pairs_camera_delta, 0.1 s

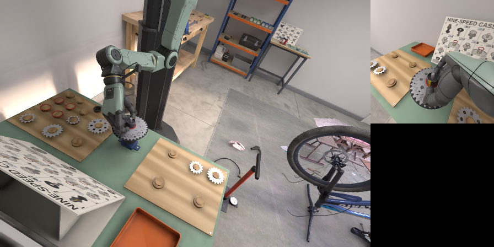R -215 7 673, 26 74 62, -12 66 -74, 27, tips 22 24 129, 22 89 131, 8 52 88, -13 48 78. Base. Camera 637, 26 -68 -68

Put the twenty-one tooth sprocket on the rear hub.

position x=+3 y=-5 z=-5 grip=+1 thumb thumb_x=+0 thumb_y=+0 thumb_z=+0 index index_x=+0 index_y=+0 index_z=+0 middle middle_x=+0 middle_y=+0 middle_z=+1 ring ring_x=+0 ring_y=+0 ring_z=+1 | base forward=+0 left=+0 turn_left=+0.0
